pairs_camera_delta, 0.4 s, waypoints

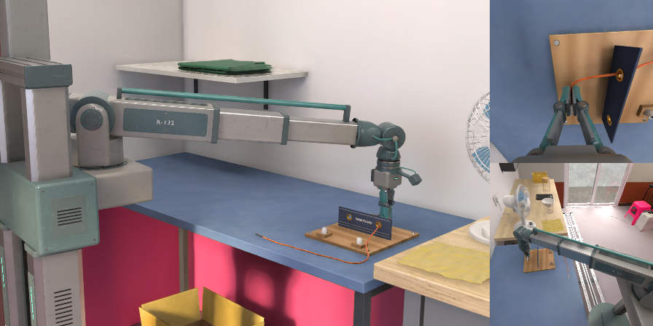R 401 147 1957, 0 98 22, -72 15 -67, 3. Base. Camera 622, 0 -98 -22

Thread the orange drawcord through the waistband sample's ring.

position x=+0 y=+1 z=+0 rotation rx=+0.0 ry=-0.5 rz=-0.1 grip=+37 | base forward=+0 left=+0 turn_left=+0.0
